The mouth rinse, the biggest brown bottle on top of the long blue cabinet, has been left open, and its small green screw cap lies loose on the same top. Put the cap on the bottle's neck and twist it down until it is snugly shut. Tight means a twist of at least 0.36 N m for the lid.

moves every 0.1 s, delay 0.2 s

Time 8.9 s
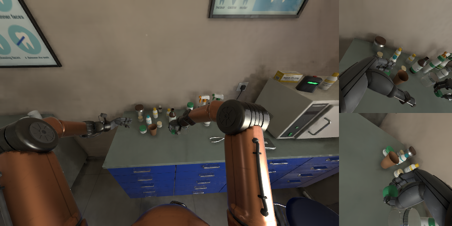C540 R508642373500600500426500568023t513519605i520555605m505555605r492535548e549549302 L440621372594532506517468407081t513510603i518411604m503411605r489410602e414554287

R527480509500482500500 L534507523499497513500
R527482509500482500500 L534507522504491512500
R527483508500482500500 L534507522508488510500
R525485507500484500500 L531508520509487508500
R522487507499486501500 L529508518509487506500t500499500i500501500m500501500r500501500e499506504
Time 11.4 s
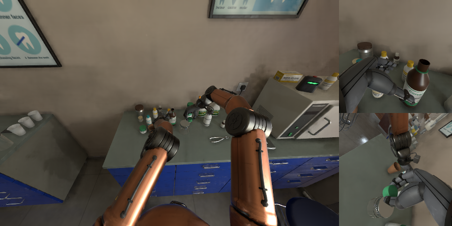C540 R534623382500600500401500513023t513519605i520555605m505555605r492536546e560562308 L496644413560558556568500427080t513507604i518415605m503414605r490414602e493580303

Re511505499
Re515508499
Re515509499
Re514509500
R499499500e514510500
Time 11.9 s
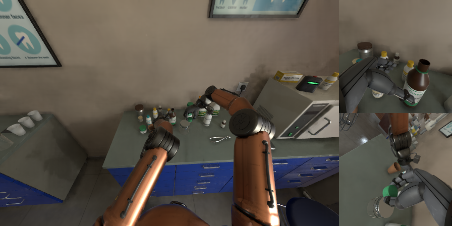C540 R534623381500600500401500513023t513520605i520555605m505555605r492536546e564564308 L496644413560558556568500427080t513507604i518415605m503414605r490414602e493580303

Re513512500
Re513513500
Re512514501
Re511514501
R500499499e510515501
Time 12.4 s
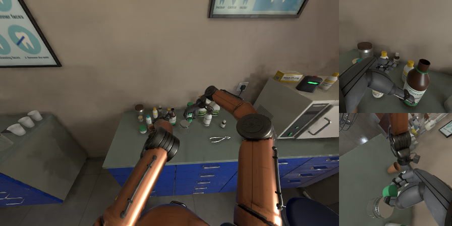C540 R534623382500600500401500513023t513520605i520555605m505555605r492536546e572570308 L496644413560558556568500427080t513507604i518415605m503414605r490414602e493580303

Re509516501
Re508517501
Re507518502
Re505519503
Re504520502
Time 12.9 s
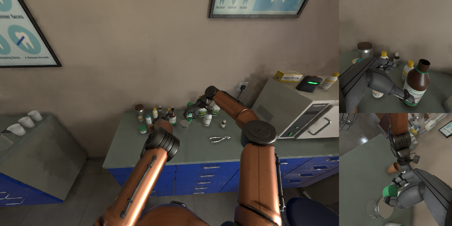C540 R534623382500600500401500513023t513520605i520555605m505555605r492536546e577578308 L496644413560558556568500427080t513507604i518415605m503414605r490414602e493580303

Re502519503
R500499500
hold
hold
hold
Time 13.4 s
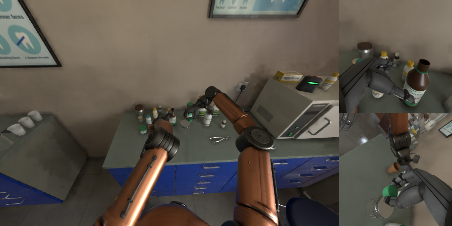C540 R534623382500600500401500513023t513520604i520555605m505555605r492536546e579587310 L496644413560558556568500427080t513507604i518415605m503414605r490414602e493580303

L504502502
L508506506
L513511511e503523504
L517514514t500497500i500506500m500505500r500505500e503530504
L517515514e498531507
L515513514501500500500m500505500r500505500
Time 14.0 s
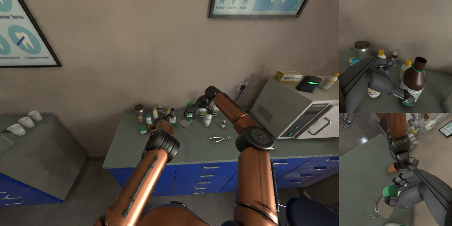C540 R534623382500600500401500513023t513520605i520555605m505555605r492536546e579587310 L499646416560558556568500427079t513507604i518415605m503414605r490414602e493585304

L511510510t500499500i500505500m500505500r500505500
L507507506i500505500m500505500r500505500
L504503503t500499499i500505500m500505500r500505500
Lt500498499i500505500m500505500r500505500
Lt500496500i500505500m500505500r500505500
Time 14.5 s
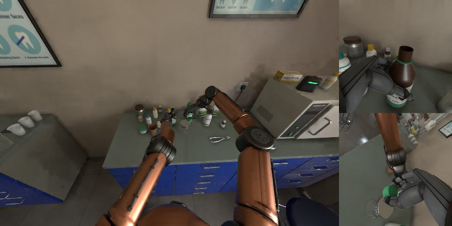C540 R534623382500600500401500513023t513520605i520555605m505555605r492536546e579587310 L506653422560558556568500427067t513503605i518424605m503423605r490422602e490598307

Lt500495500i500505500m500505500r500505500
Lt500495500i500505500m500505500r500505500
Lt500495500i500505500m500499500r500505500
Lt500498500i500501500r500505500
Lt500489500i500505499m500503499r500504500
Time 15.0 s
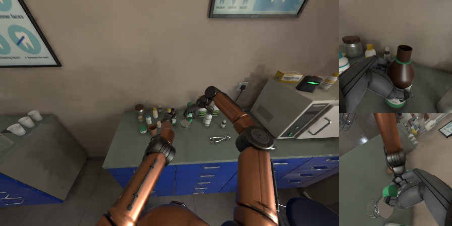C540 R534623382500600500401500513023t513520605i520555605m505555605r492536546e579587310 L507653422560558556568500427055t513498605i518431605m504429605r490430602e490599307

Lt501478499i500511499m500508499
Lt501470496i500516498m500510499r500504499
Lm500508499
Lt501470495i499518497m500510499r500505499
Lm500510498
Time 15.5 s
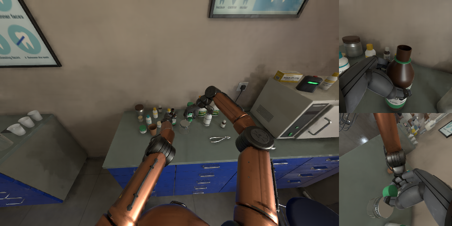C540 R534623382500600500401500513023t513520605i520555605m505555605r492536546e579587310 L507653422560558556568500427050t513494605i518433605m504430605r490433602e490599307

hold
hold
L499494499
L499489497500501500500
L500486491500506499500e508482494
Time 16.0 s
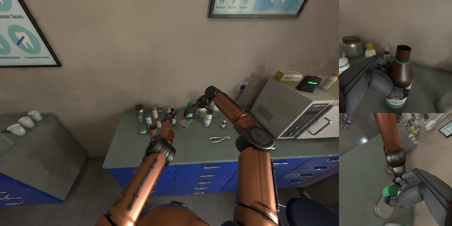C540 R534623382500600500401500513023t513520605i520555605m505555605r492536546e579587310 L507653422560558556568500427050t513494605i518433605m503431605r489433602e490599307

L499488484500511499500
L498492478500514500500
L497495474500516500500
L497497472500517500500e500481497
L497499472499517500500
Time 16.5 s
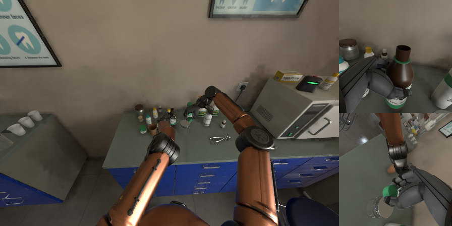C540 R534623382500600500401500513023t513520605i520555605m505555605r492536546e579587310 L506649416567557547557500418050t513494605i517433605m503431605r489433602e494591304

L498499472499517500500
R499499499 L497499472500518500500
R493499500501499500500 L497498473500518500500
R485499500501497500500t501514497i499491497m500492497r500501500 L497499474500517500500
R473499500500496500500e484504508 L498499477500515500500
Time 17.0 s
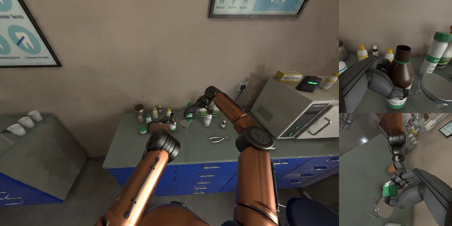C540 R534623382500600500401500513023t513520605i520555605m505555605r492536546e579587310 L505648400578557523529500404050t513494605i517433605m503431605r489433602e493583304

R464499500500494500500 L498500479500511500500
R457499501500493500500 L498503478500506500500
R455499501500493500500 L498507478e507498496
R459502500500494500500 L499510485500501500500e506504498
R468505500500495500500 L500510493
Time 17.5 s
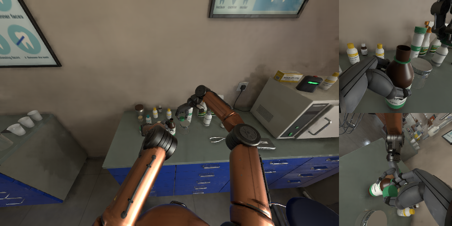C540 R518623382500600500400500504023t513519605i521554605m506555605r492537546e568588314 L504649386582558505506500400050t513494605i517433605m503431605r489433602e491579304

R480508500500496500500 L500506498
R491509500
R497506499 Lt500471495
R500501499
hold
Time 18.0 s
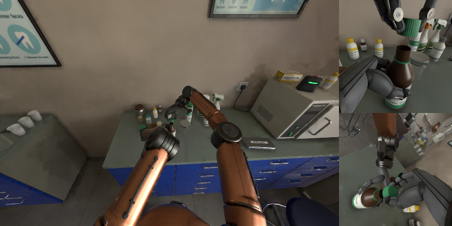C540 R503626383500600500400500495023t513519605i521554605m506555605r492537546e556589318 L504653382582557505505500400050t513494605i517433605m503431605r489433602e493581303

hold
hold
Rt502515496m499493497
hold
R500499499
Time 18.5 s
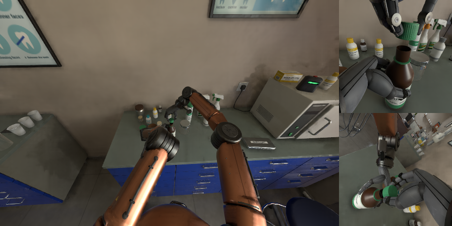C540 R503626383500600500400500495023t513519605i521554605m506555605r492537546e556590318 L504653382582558504505500400050t512494605i517433605m503431605r489433602e493581303

hold
hold
R500503498
R500507498
R500509498
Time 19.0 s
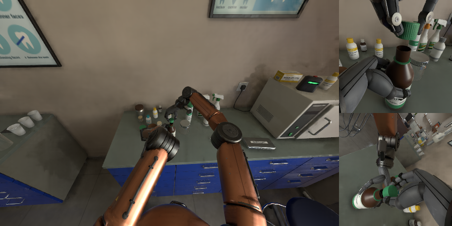C540 R503626383500600500400500495023t513519605i521554605m505554605r492537546e556590318 L504653382582558504505500400050t512494605i517433605m503431605r489433602e493581303

R500509499
R500509499
R499510499
R500509499
R500508499 Lt502470495
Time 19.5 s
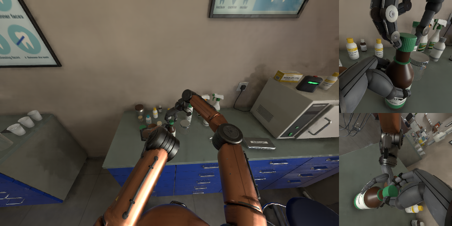C540 R503631382500600500400500495023t513519605i521554605m505554605r492537546e558592318 L504653382582558504505500400050t512494605i517433605m503431605r489433602e493581303

R500505499
hold
hold
R500501500500518500500t502517496e523500495
R500500500500537500500t502518495i498491497m500493497
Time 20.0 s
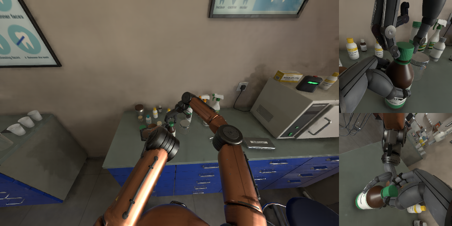C540 R503634382500600500400500495023t513519604i521554605m505554605r492537546e559594318 L504653383582558505505500400050t512494605i517433605m503431605r489433602e493581303

R500500499500544500500e536466483
R499501498500546500500e516441482 L500498499
R499502498500544500500e496436483
R500502498499540501500 Lt504470495r501505500
R501502499499537501500
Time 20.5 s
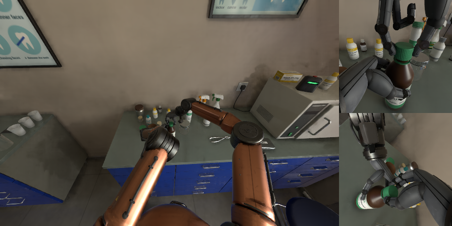C540 R502635382501600500416501554022t512519604i520553605m505554604r492537546e571579311 L504653382582558504505500400050t511494605i517433605m503431605r489433602e492581303

R500502499500536500500
R499502499500537500500e454466490
R499502499499538500500
R499502499499543499500
R500502500500550499500t505517496m500491497
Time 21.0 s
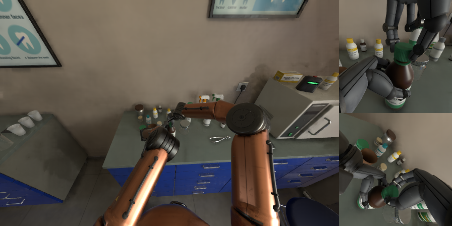C540 R503635382499600500472500596022t512519604i520554605m505555604r492537546e555555305 L504653382582558504505500400050t511495604i517434605m503431605r489433602e493581303

R498502499500554499500
R497502499500554498500
R497502499499551498500 Lt506470495
R498502498499545499500
R498503497499529500500
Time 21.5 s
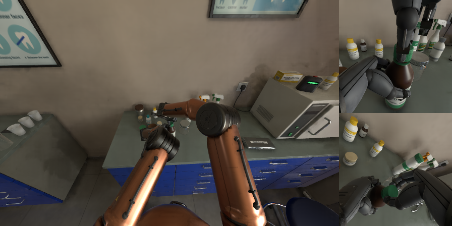C540 R503634382499600501560500580023t514519604i520554605m506554604r492537546e532555306 L504653382582558505505500400050t511495605i517434606m503431605r489433602e493581303

R497503497499511500500
hold
hold
R498501498499500500500t501515497i498492498m500494498
R498499498t500506499i499497499m500497499 Lt505460490i500523494m500513497r501506499
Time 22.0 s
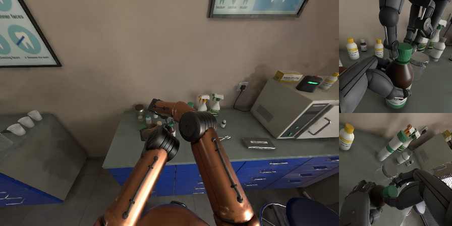C540 R503634382500600501589500546023t514519604i520554605m506554604r492537546e522564309 L504653382582558505505501400050t513494605i517434606m503431605r490433602e493581303

Rt500499500i500501500m500501500 Lt505457488i500524494
Rt500497500i500502500m500503500 Lr500507499
Rt500495500i500504500m500504500
Rt500492500i500511500m500511500r500499503 L500499500499500500500
Rt499496500i500512500m500512500r500499504
